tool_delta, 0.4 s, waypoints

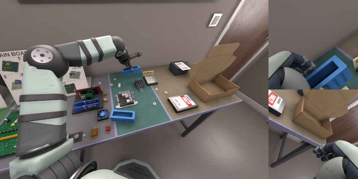R 496 321 101, 0 100 0, 28 0 96, 81, tips 13 -10 103, 18 89 104, 3 90 105, -11 90 102. L -18 340 544, 35 93 10, 27 1 -96, 31, tips 13 -18 104, 17 -61 105, 3 -61 105, -11 -62 102. Base. Head 16 45. Camera 1262, 0 71 70, 100 0 0

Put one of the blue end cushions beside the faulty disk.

R499500500500500500500 L531665500501498500485t501489498i500507499m500503499r500501500 B500500500
